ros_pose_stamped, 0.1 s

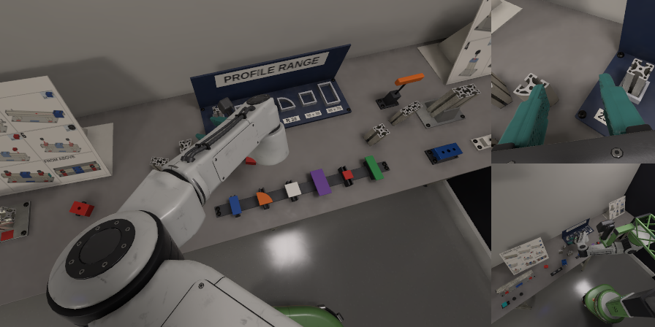R 817 284 106, 50 67 -55, 80 -60 0, 55. Base. Camera 498 193 654, 36 -1 -93, -4 -100 0
pose: {position: {x: 0.8165, y: 0.2838, z: 0.1055}, orientation: {x: -0.788, y: -0.396, z: -0.422, w: 0.211}}
gripper: {position: 0.0548}
base: {forward: 0.0000, left: 0.0000, turn_left: 0.000}

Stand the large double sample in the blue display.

pose: {position: {x: 0.7855, y: 0.2919, z: 0.1031}, orientation: {x: -0.725, y: -0.501, z: -0.389, w: 0.268}}
base: {forward: 0.0000, left: -0.0001, turn_left: 0.000}
